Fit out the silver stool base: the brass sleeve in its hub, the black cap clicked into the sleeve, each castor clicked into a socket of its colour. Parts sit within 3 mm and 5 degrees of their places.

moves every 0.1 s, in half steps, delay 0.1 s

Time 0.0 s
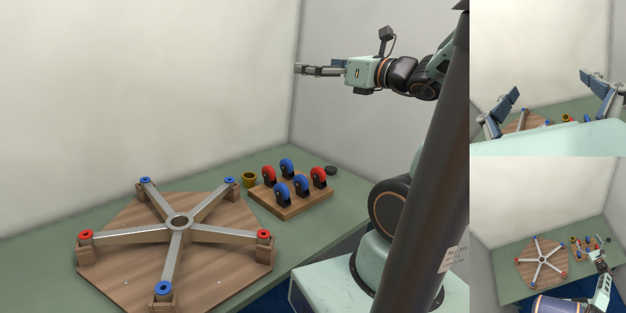C527 R556537457439507579579504561138e587481332

hold
B498498500
B491492500
B483484500
B476476499
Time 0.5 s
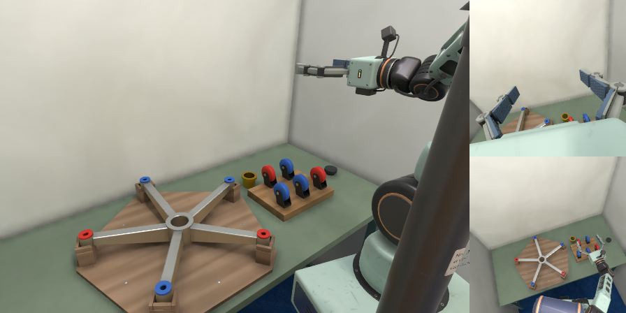C527 R558537456439507579579504561138e589481331

B470471499
B467469499
B468470499
B471472499
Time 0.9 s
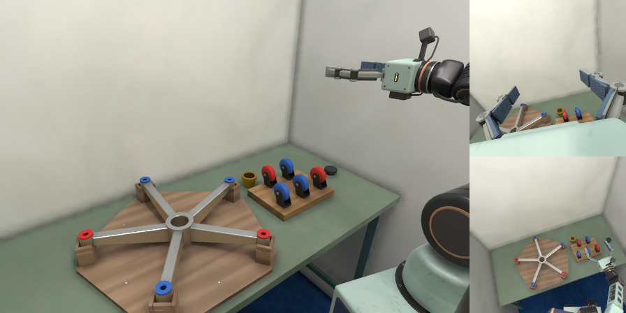C527 R575537447439507579579504561138e604481323

B477478499
B483484500
B492492500
hold
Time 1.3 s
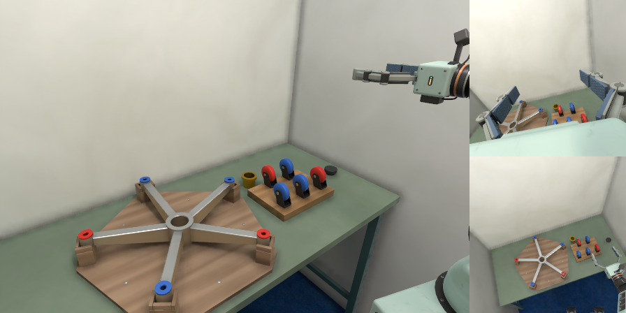C527 R587537441439507579579504561138e617481316

hold
hold
hold
hold
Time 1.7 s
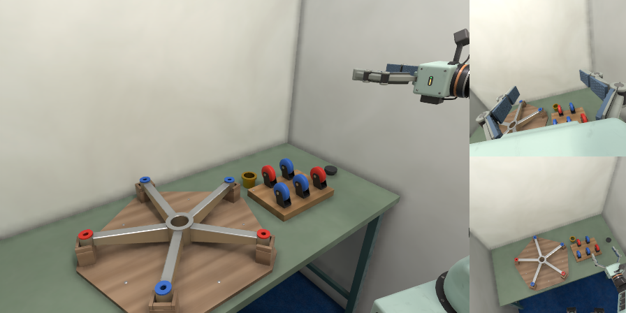C527 R587537442439507579580504560138e618481316

R498502502500500500460
R488518513498498498460
R477536525497496496460e485490555
R463554538495494493460e469488583
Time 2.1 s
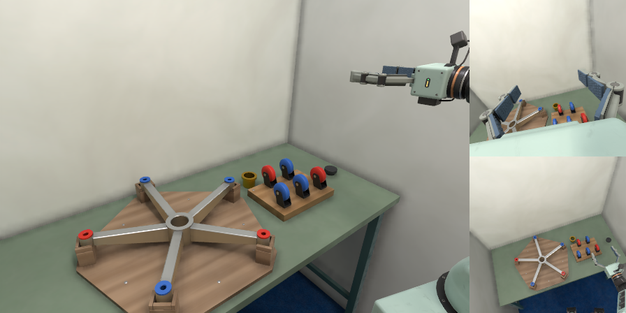C527 R585539443439508579579503561128e617480319

R454564544493492491460e446490604
R449572550491490489470
R447578552492490487500
R449578550492490487500
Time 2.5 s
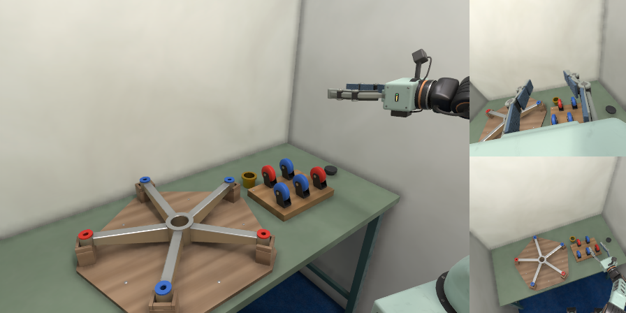C527 R575554453434517574575501566078e606478341

R447578550490490487500
R447578552490490487500
R447576552490488487500
R449578552490488485500
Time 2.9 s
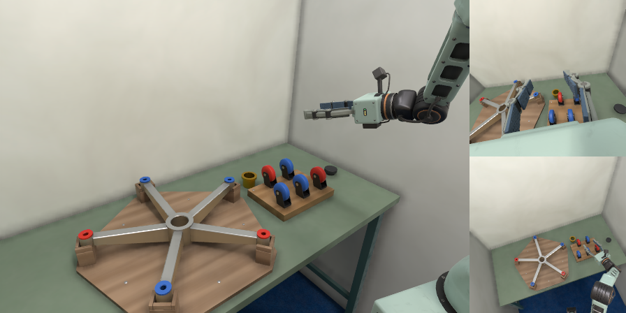C527 R564571465431529566569499573078e591484362

R449578550490488485500
R449576548490488485500
R449578550490488485500
R449578552488490484500e454556557
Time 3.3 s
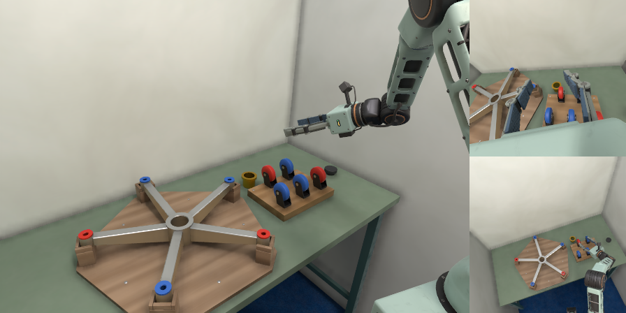C527 R553588476429542556561497579078e581494379

R449578550488490484500e455560553
R449576550490490485500e461562549
R451576550492490485500e465566550
R451576550492490485500e470572549
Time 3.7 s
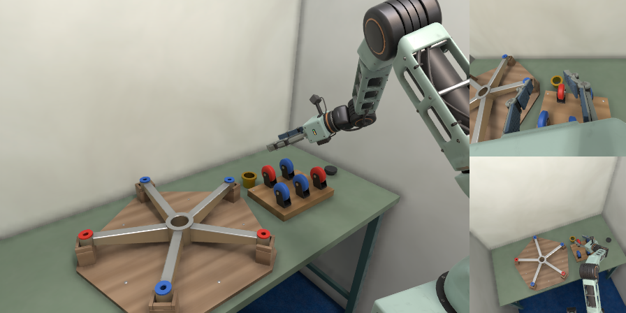C527 R541605488430555545553498585078e571508391

R449576550492490487500e472578547
R451578550492490487500
R453576548494492487500
R456572545493494489500
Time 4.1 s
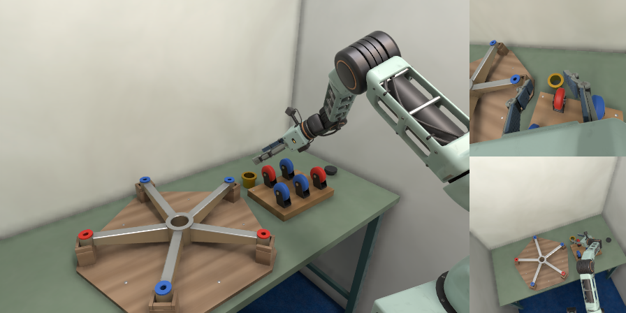C527 R530623498432565534545500589078e565525402

R463564540495496491500
R474548529499498496500
R484532518
R495512509
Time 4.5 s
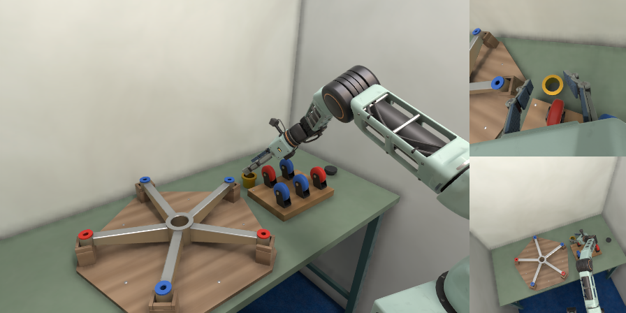C527 R523636506435570529542501591078e564542409

hold
hold
hold
hold
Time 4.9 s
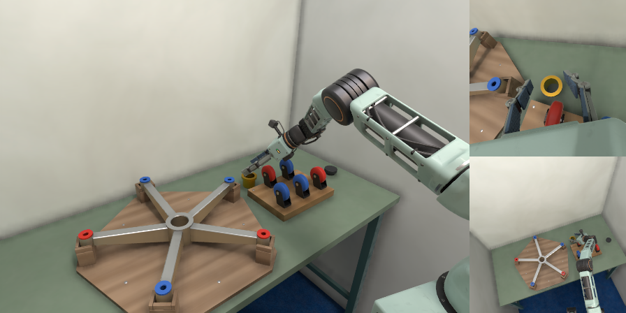C527 R522637506435570530542500591078e564544410

hold
hold
R498500502
hold
R500500500
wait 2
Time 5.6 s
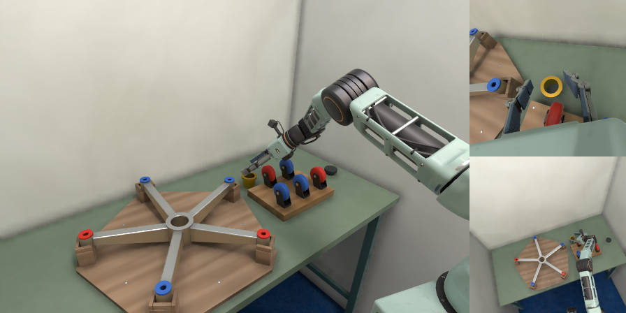C527 R522637507435570530542500591078e564544410

R502520502e497520506
R503540504
R504542502
R502528500
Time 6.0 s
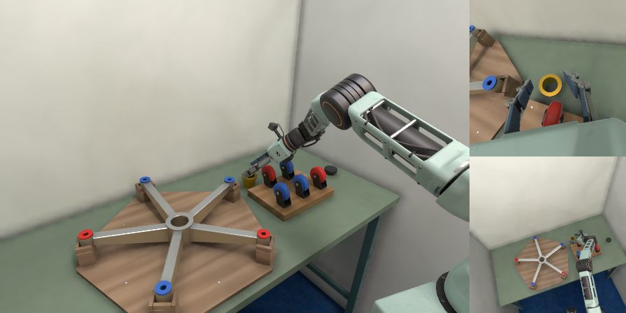C527 R523641507435570530542500591078e563547411

R500514500
hold
R500500500
R500500498500500500460
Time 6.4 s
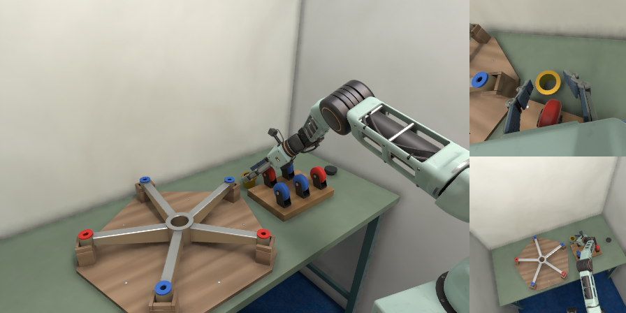C527 R523645507435569530542500591078e564550412

R500500500500500500460
R500500500500500500460
R500500500500500500460
R500500500500500500460
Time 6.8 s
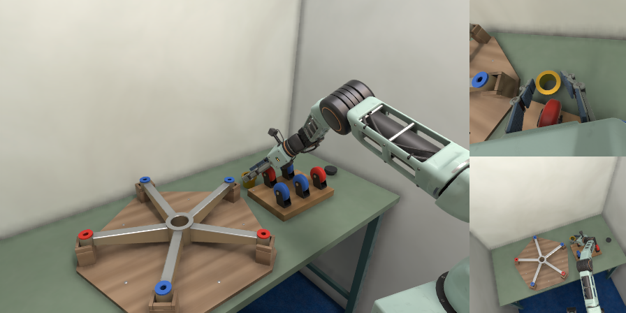C527 R523645507435569530542500591060e564550412

R500500500500500500490
R500500500500500500490
R500500500500500500490
hold
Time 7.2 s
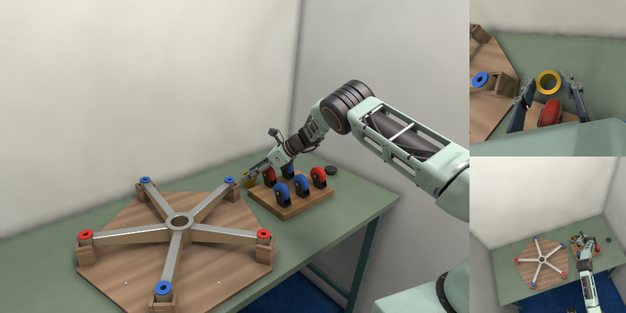C527 R523645507435569530542500591060e564550412

hold
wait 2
R500480500
R498456498
R491426491
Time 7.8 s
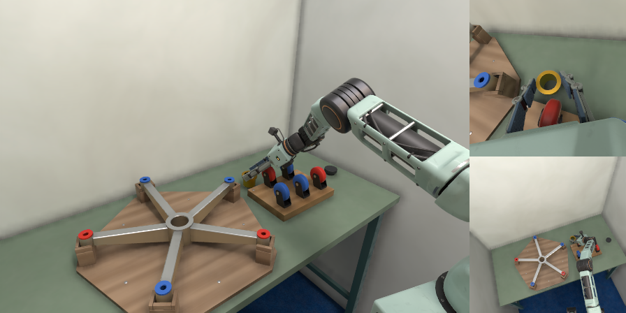C527 R523643507435569530542500591059e564549412

R484410480e480436469
R472408464
R461416447
R452434431
